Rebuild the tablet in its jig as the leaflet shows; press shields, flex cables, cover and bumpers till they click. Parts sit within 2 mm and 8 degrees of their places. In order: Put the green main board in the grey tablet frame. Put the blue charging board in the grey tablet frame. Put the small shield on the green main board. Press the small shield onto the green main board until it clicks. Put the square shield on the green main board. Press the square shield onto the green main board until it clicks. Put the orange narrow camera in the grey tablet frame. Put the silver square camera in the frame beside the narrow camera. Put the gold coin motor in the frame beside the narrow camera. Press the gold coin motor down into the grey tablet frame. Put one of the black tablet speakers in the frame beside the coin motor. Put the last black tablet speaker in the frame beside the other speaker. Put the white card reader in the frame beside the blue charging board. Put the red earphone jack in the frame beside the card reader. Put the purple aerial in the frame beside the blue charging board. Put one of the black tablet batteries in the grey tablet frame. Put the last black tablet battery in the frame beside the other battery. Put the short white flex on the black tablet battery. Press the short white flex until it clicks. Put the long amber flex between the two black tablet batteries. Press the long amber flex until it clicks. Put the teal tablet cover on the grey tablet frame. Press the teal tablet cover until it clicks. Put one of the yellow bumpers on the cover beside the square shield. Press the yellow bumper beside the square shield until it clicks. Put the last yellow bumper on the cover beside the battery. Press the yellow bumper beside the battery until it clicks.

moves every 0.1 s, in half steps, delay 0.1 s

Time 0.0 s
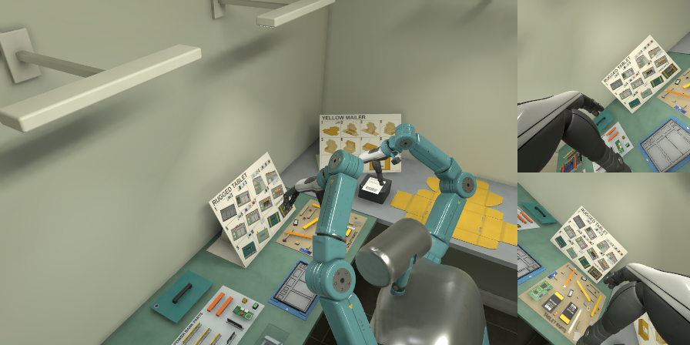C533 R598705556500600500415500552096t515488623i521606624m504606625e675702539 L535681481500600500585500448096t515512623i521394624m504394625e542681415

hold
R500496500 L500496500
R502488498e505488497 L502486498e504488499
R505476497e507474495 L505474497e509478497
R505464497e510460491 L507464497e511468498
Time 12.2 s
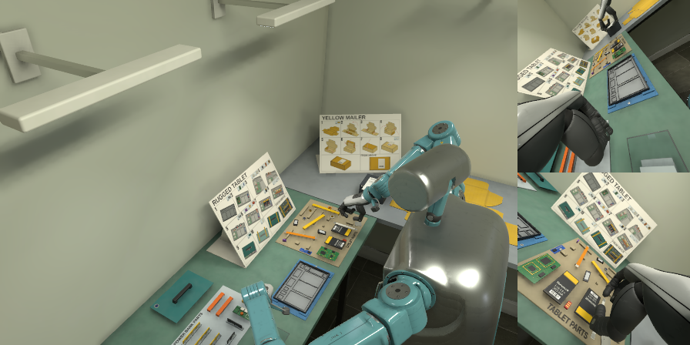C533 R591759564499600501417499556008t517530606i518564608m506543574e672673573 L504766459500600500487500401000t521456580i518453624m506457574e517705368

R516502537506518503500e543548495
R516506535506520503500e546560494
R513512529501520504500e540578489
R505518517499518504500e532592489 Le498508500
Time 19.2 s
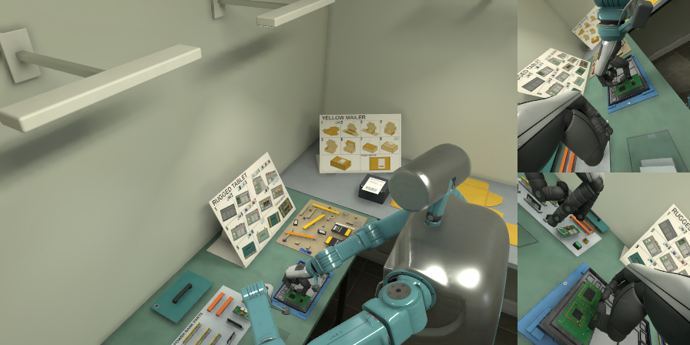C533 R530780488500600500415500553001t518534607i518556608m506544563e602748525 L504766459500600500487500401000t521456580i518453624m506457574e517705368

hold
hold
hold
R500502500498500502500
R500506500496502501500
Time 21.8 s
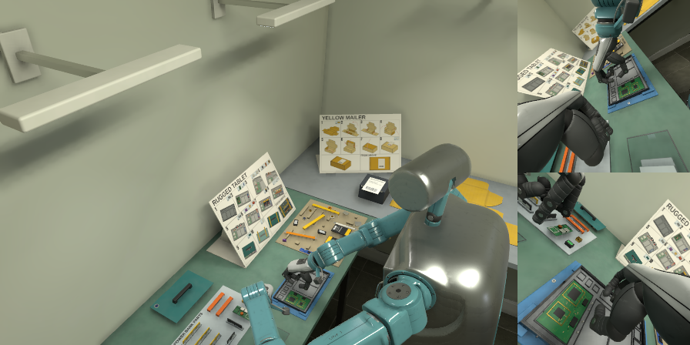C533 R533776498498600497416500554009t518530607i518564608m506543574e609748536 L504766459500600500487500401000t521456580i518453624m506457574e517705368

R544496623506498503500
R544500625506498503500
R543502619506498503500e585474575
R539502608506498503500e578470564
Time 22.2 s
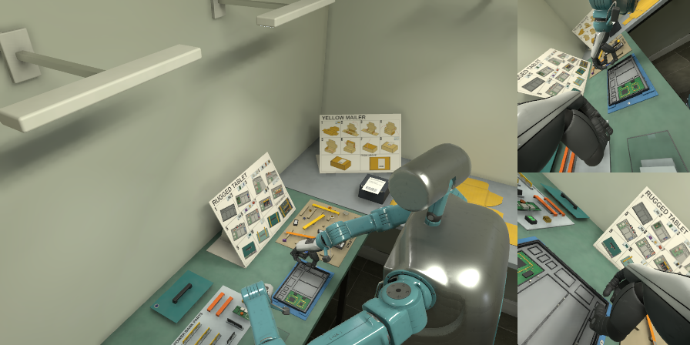C533 R542775524495600501415495552009t518530607i518564608m506543574e627744554 L504766459500600500487500401000t521456580i518453624m506457574e517705368

R532504589506500503500e567472548
R525508567504500503500
R515506543504500503500
R507504519
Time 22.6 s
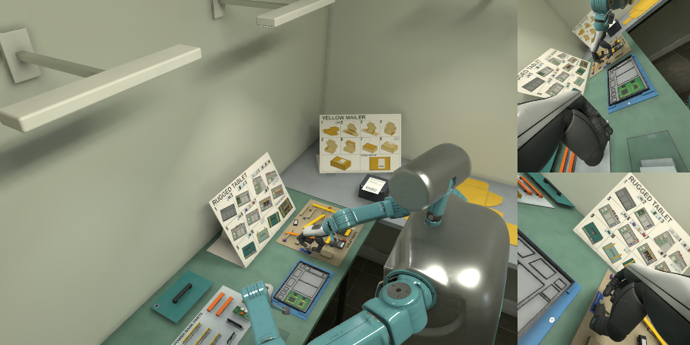C533 R549776541493600504415492552009t518530607i518565608m506543574e638740561 L504766459500600500487500401000t521456580i518453624m506457574e517704368

hold
hold
R493512491
R489522484
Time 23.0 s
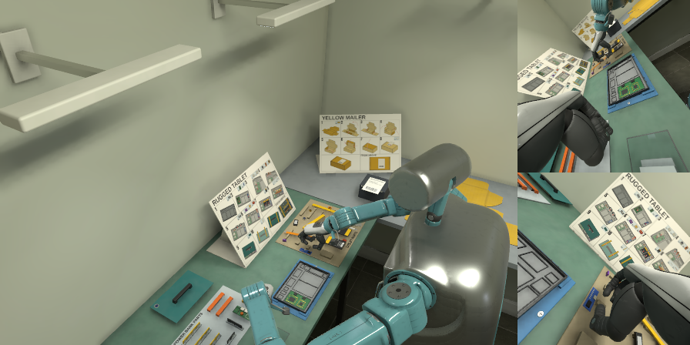C533 R549777543493600505415491551009t518530607i518565608m506543574e638740561 L504766459500600500487500401000t521456580i518453624m506457574e517704368

R490528484
R497526493
R500518500
hold
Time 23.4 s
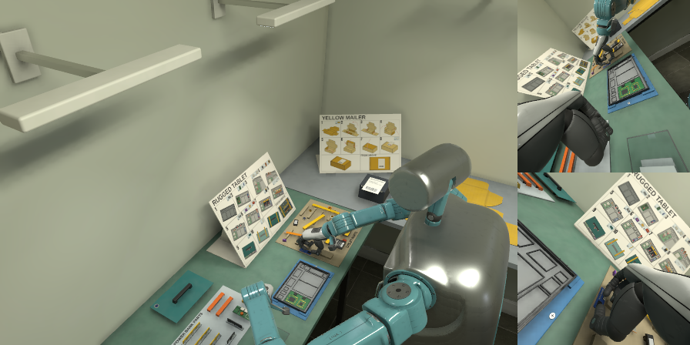C533 R547782540493600505415491551009t518530607i518565608m506543574e638742558 L504766459500600500487500401000t521456580i518453624m506457574e517704368

hold
Rt500503500i500497500
Rt500505500i500495500
hold
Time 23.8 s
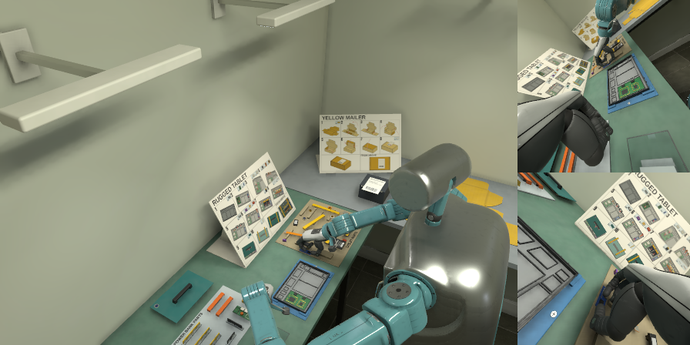C533 R547783540493600505415491551005t518532607i518562608m506543574e638742558 L504766459500600500487500401000t521456580i518453624m506457574e517704368

Ri501495500
Ri501495500
Rt500501500i501495500
Ri500497500
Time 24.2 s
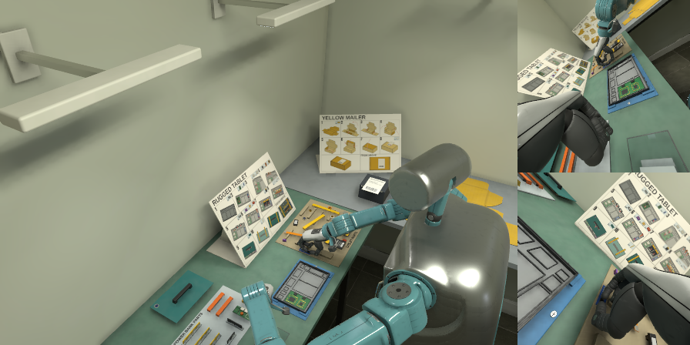C533 R547782540493600505415491551001t518535607i519557608m506543574e638742558 L504766459500600500487500401000t521456580i518453624m506457574e517704368

Rt500500499i500499499m500500499
Rt500502497i500498498m500500497
hold
Rt501503498i501496498m500500497
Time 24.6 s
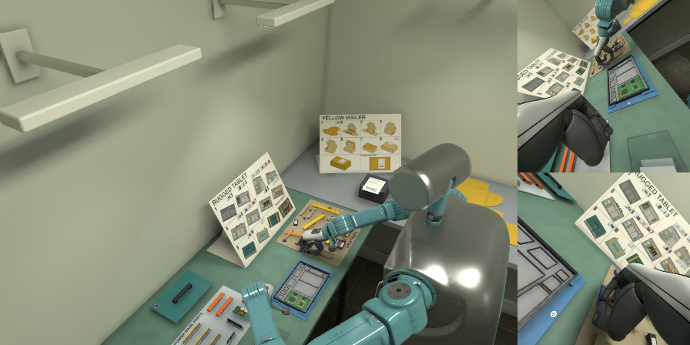C533 R547783540493600505415491551000t518536605i519555607m506544572e638742558 L504766459500600500487500401000t521456580i518453624m506457574e517704368

Rt501503499i501496499m500500497
Rt500503502i500497502m500500503
Ri500498502
Rt499502502
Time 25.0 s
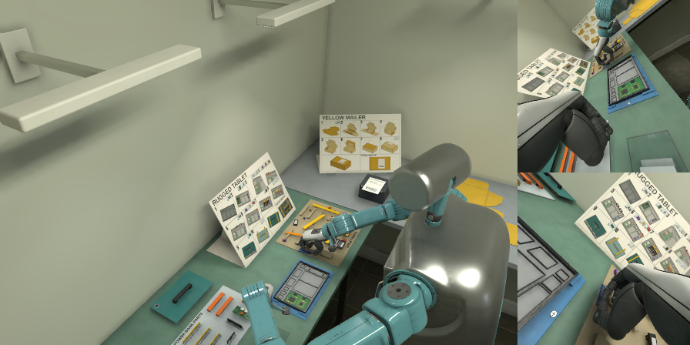C533 R547782540493600505415491551000t518539606i519552608m507543573e638742558 L504766459500600500487500401000t521456580i518453624m506457574e517704368

Rt500504500
Rt500502500
Rt500502499i500497499m500500499
Rt501504497i501495497m500500497
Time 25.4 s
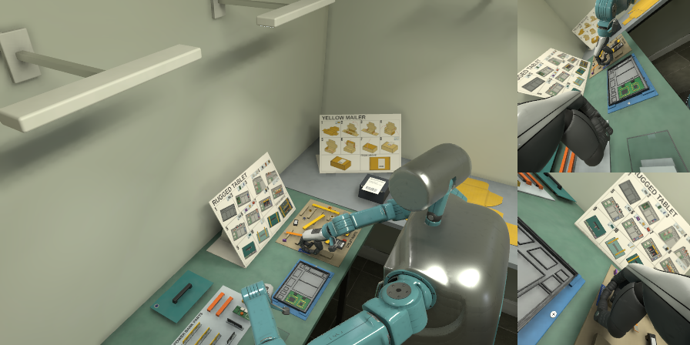C533 R547782540493600505415491551000t518540606i519551608m507543574e638742559 L504766459500600500487500401000t521456580i518453624m506457574e517704368

Rt501505497i501494496
Rm500500497
Rm500500497
R500500500
Rt501503498i501498498
R500498500t500497500i499505500m500500502
Rt500491500i498512500m500499504
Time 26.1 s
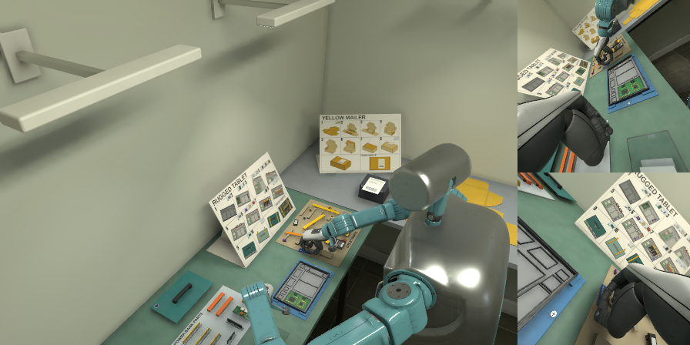C533 R547782540493600505415491551000t518540606i520551607m507544569e638742558 L504766459500600500487500401000t521456580i518453624m506457574e517704368

Rt500490501i498512501m500500505
Ri499509501m500500502
Rm500501502
hold
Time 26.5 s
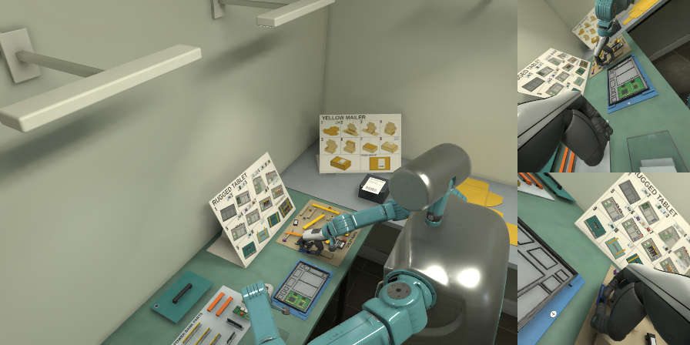C533 R547782540493600505415491551007t518531606i518563608m507543574e638742559 L504766459500600500487500401000t521456580i518453624m506457574e517704368

R502494500498500500500
R502478500
R501468504
R505474509
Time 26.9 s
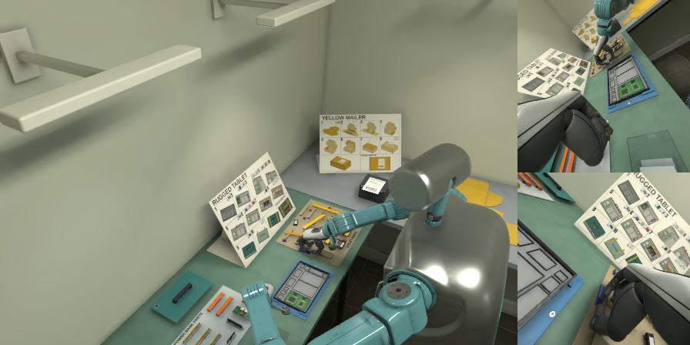C533 R548779541493600504415492552008t518530607i518564608m507544575e638741560 L504766459500600500487500401000t521456580i518453624m506457574e517704368

R508488513
R506496511
hold
hold
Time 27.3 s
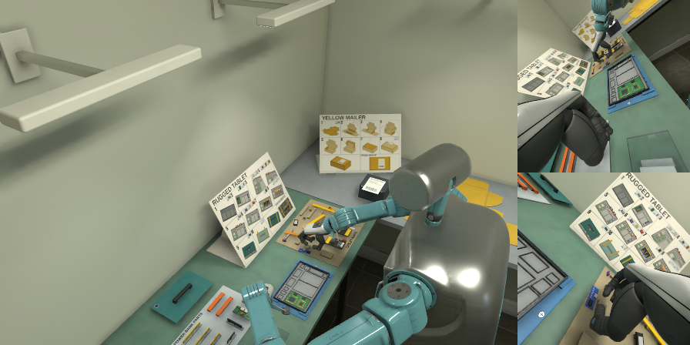C533 R549777543493600504415492552008t518530607i518564608m507544575e639740561 L504766459500600500487500401000t521456580i518453624m506457574e517704368

R491510492500490502500
R486520487502480502500
R490526490502482500500
R496526497500490500500
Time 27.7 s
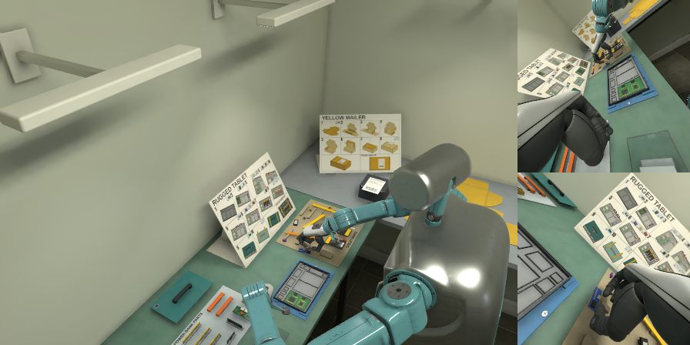C533 R547779541492600504411491544008t518530607i518564608m507544575e639740561 L504766459500600500487500401000t521456580i518453624m506457574e517704368

R498518498
R500508500
hold
Rt500503500i500497500
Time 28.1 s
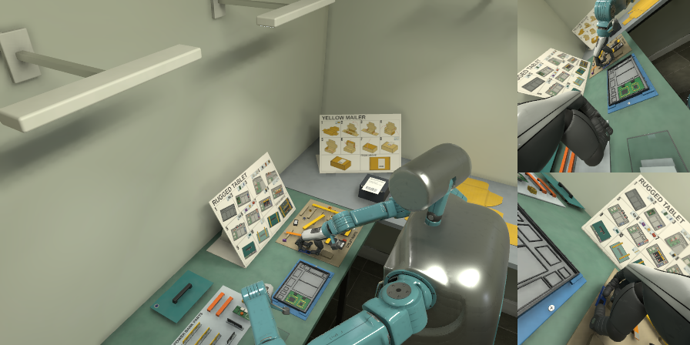C533 R547783541492600504409491541008t518530607i518564608m507544575e640741560 L504766459500600500487500401000t521456580i518453624m506457574e517704368

Rt500505500i501495500
hold
Ri501495500
Ri500495500
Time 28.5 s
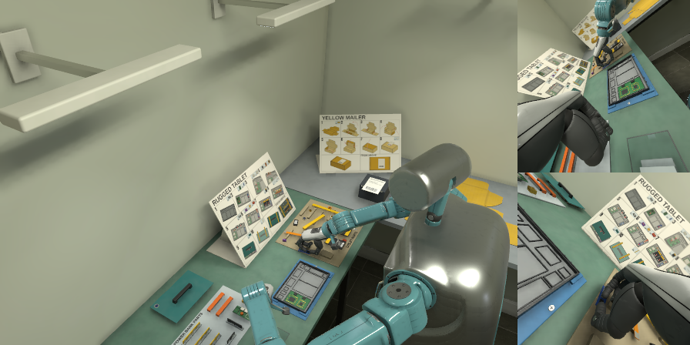C533 R547782541492600504409491541001t518535607i519559608m507544575e640741560 L504766459500600500487500401000t521456580i518453624m506457574e517704368

Rt500501500i500495500
Rt500498499i500499499
Rt500501498i500498498m500500499
Rt500503498i500496498m500500497
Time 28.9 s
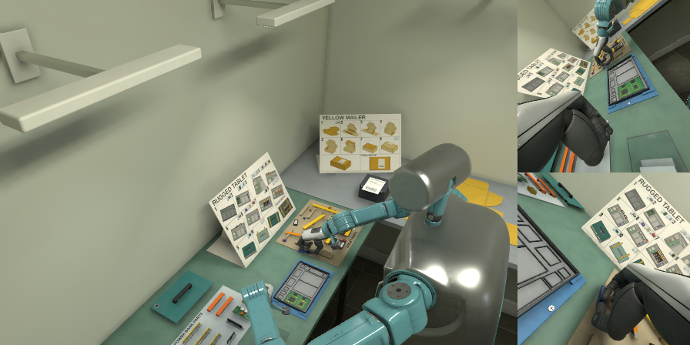C533 R547782541492600504409491542001t518534606i519556607m507544574e640741560 L504766459500600500487500401000t521456580i518453624m506457574e517704368

Rt500504498i500496498
Rt500501501i500499501m499500501
Rt500503501i500498501
hold
Rt500504501m500500501
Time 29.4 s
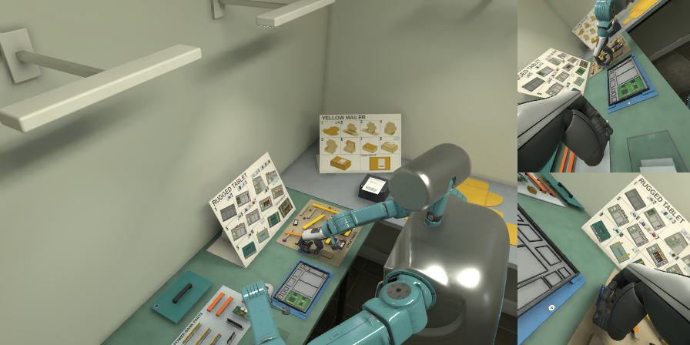C533 R547782541492600504409491542000t518538606i519553608m506544574e640741560 L504766459500600500487500401000t521456580i518453624m506457574e517704368

Rt500493501i499510500
R500498500500498498500t500489501i499512500
Rt500488501
Rt500492500i499505500
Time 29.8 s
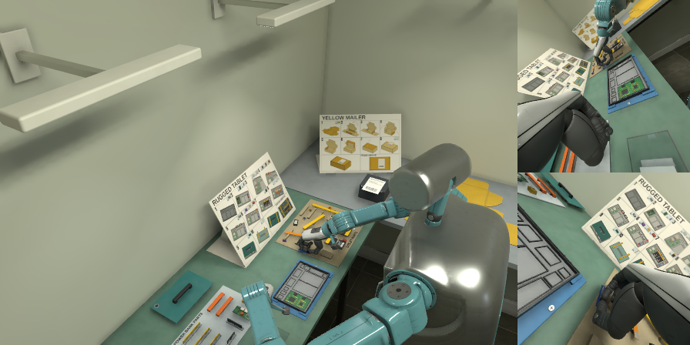C533 R547782541492600504409491541005t518532607i518561608m506544574e639740560 L504766459500600500487500401000t521456580i518453624m506457574e517704368

Rt500499500
hold
R500500500t500502500
hold
R500500498497494493500
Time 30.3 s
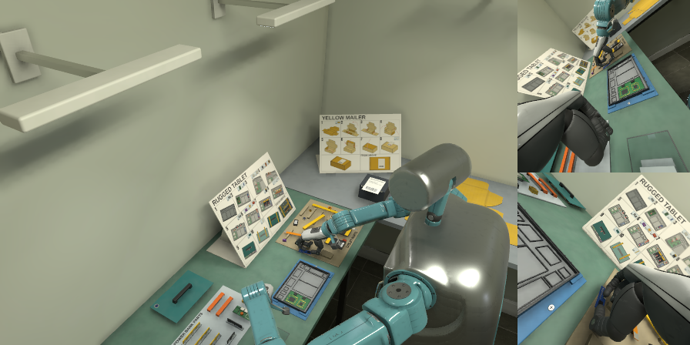C533 R547782541492600504409492541009t518529607i518564608m506544574e639740561 L504766459500600500487500401000t521456580i518453624m506457574e517704368

R501500496494488489500
R500502498496488489500
R500504500497492493500
hold
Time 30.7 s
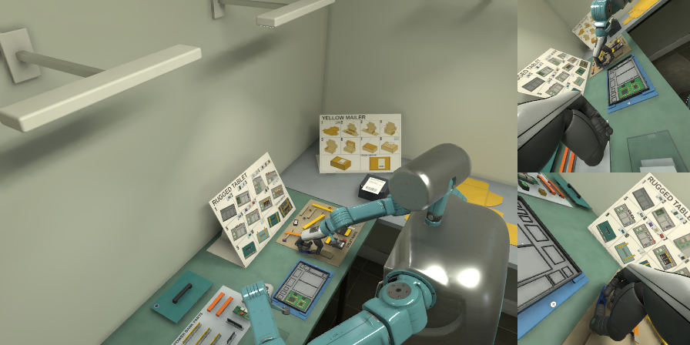C533 R547783540499600501406499535009t518530607i518564608m506544574e638739562 L504766459500600500487500401000t521456580i518453624m506457574e517704368

hold
hold
Rt500504500i501495500
hold
Rt500504500
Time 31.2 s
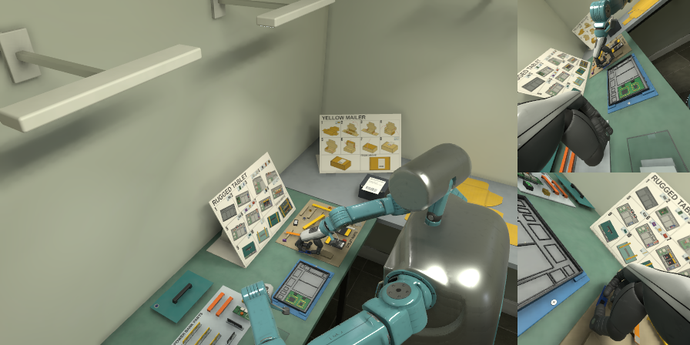C533 R547783540499600500406499534006t518532607i518562608m506544574e638738562 L504766459500600500487500401000t521456580i518453624m506457574e517704368

Ri500495500
Rt500502500
Rt500502500i500495501
Rt500498500i500499500
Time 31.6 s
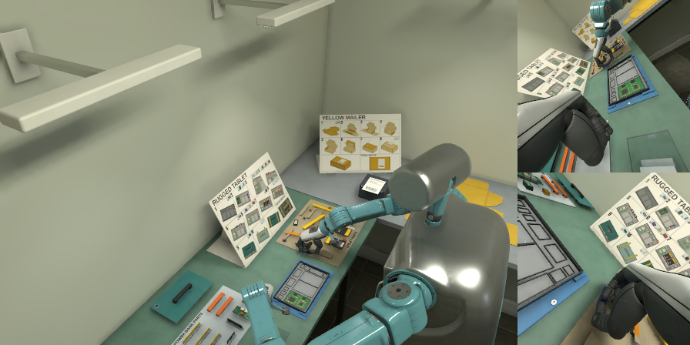C533 R547783540499600500406499534001t518534607i518557608m506544574e638738562 L504766459500600500487500401000t521456580i518453624m506457574e517704368

Rt500501498i500498498m500500499
Rt500503497i501496497m500500497
Rt500507497i501494497
Rm500500497
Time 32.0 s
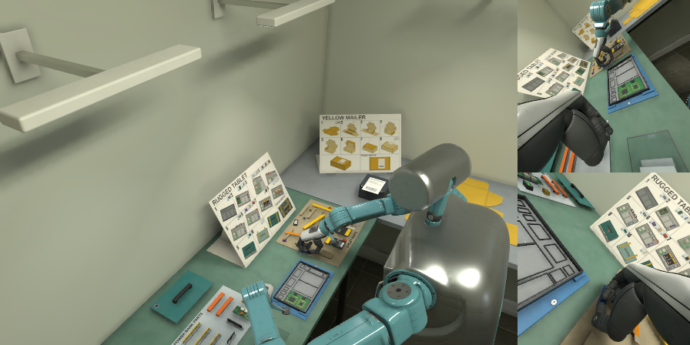C533 R547783540499600500406499534001t518534606i519557608m506544573e638738562 L504766459500600500487500401000t521456580i518453624m506457574e517704368

Rt501506497m500500497
Rm500500497
Rm500500497
hold
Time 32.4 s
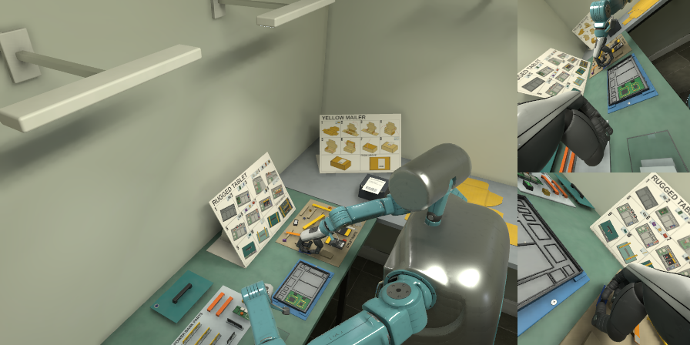C533 R547783540499600500406499534001t518534607i518556608m506544569e638738562 L504766459500600500487500401000t521456580i518453624m506457574e517704368

R500498500m500500497
R500482498
R501466492
R508462465500506498500m500500497
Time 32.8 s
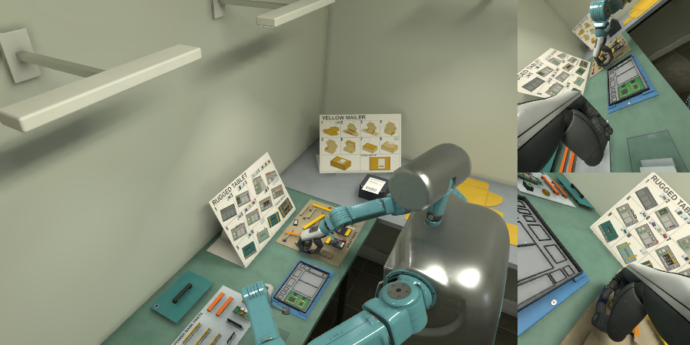C533 R547780540499600500406499534001t518534607i518556608m506544566e637738562 L504766459500600500487500401000t521456580i518453624m506457574e517704368

R517466434500514498500e470512483
R524480407500520498500e459530465
R526494395500524498500t500506497m500501499e454542448
R525508401500522498500
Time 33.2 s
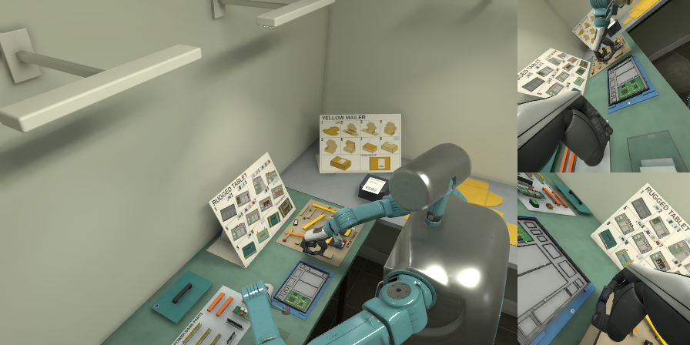C533 R551775525500600500410500544001t518534607i518556608m506544563e630743556 L504766459500600500487500401000t521456580i518453624m506457574e517705368

R519516422500518500500
R512528455500510500500
R505532485
R502522498
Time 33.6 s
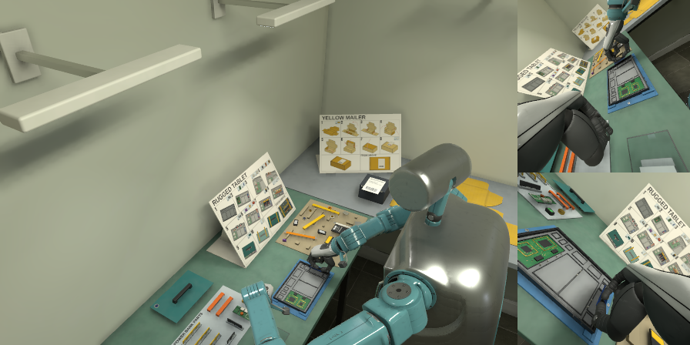C533 R554779511500600500415500553001t518534607i518556608m506545563e627749548 L504766459500600500487500401000t521456580i518453624m506457574e517704368

hold
R500500500500500500500
hold
hold
R500502502493502503500
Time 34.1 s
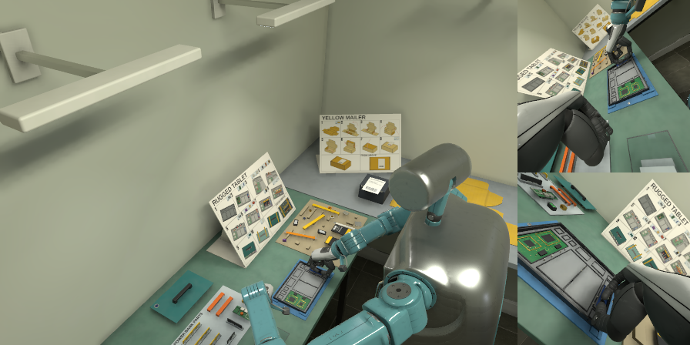C533 R555781512500600500415500553001t518534607i518556608m506545563e627749547 L504766459500600500487500401000t521456580i518453624m506457574e517704368

R500506502487502504500t500505498i501495497
R500508502487502504500
R500508502491502505500t500503498i501496498
Rt500501499i500499499
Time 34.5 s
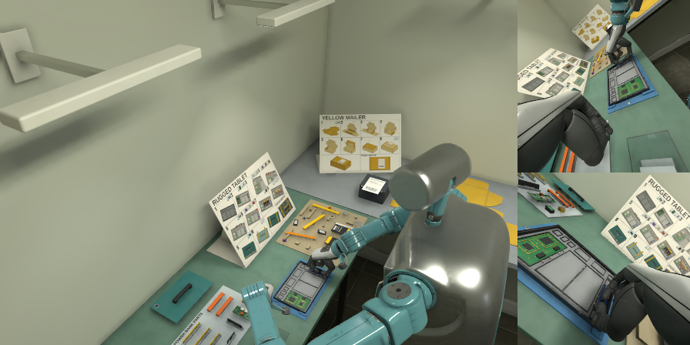C533 R554782512498600493416502554001t518534607i519556608m506545563e631750548 L504766459500600500487500401000t521456580i518453624m506457574e517704368

Rt500499500i500501500
Ri499502500
Rt500497500i500503500
Rt500495500i499507500m500499504
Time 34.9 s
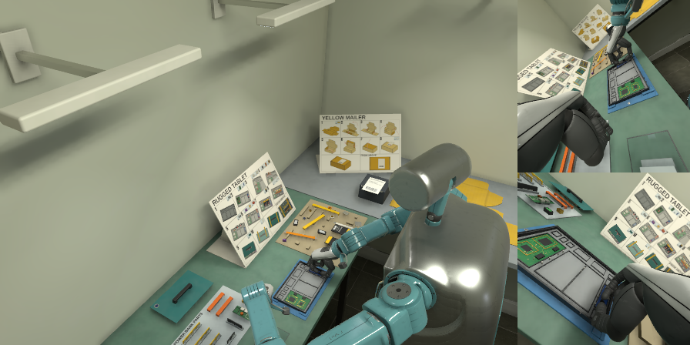C533 R554782512497600492416502555003t518533607i518558608m506545563e631750549 L504766459500600500487500401000t521456580i518453624m506457574e517704368

Rt500498500m500499505
Ri499507501m500499505
hold
Ri499507502
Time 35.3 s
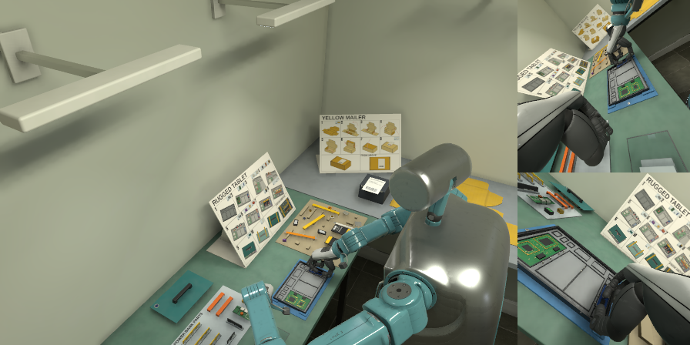C533 R555782511497600492416502555006t518531607i518560606m506543568e632750548 L504766459500600500487500401000t521456580i518453624m506457574e517704368

hold
Rt500499500i499507502
Ri498508503
hold
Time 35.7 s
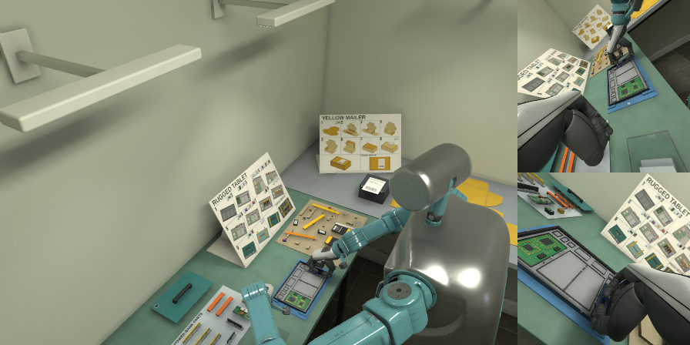C533 R555782511497600492416502555006t518531606i518561606m506543568e632750548 L504766459500600500487500401000t521456580i518453624m506457574e517704368

R499490506t500493500i498514503m500500502 L509502510
R500470510t499490501i497517502 L524504524502500500500
R508458534500502500500t499493500i497517502m500500505 L545506544508500499500
R524462565500504498500t499498500i499507501e531468546 L565508562521500497500
